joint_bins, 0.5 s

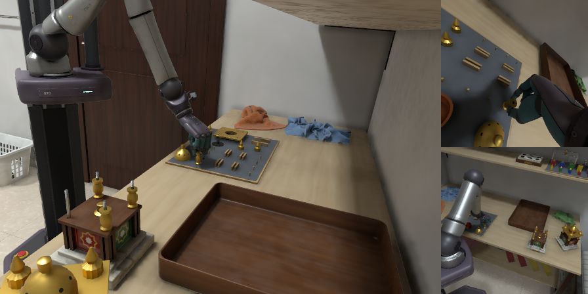R joints -40 53 14 107 52 -25 -41, 401 388 50, -1 0 -100, 87 50 0, 7, tips 15 30 124, 16 60 125, 6 44 69, -10 40 61, -21 41 55. Torso joints 735. Camera 1263 -113 472, -77 52 -37, 53 84 8

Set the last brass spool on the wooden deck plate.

123 114 122 132 144 137 117 0 128 128 128 128 128 128 128 128 124 128 128 126 127 128 125 128
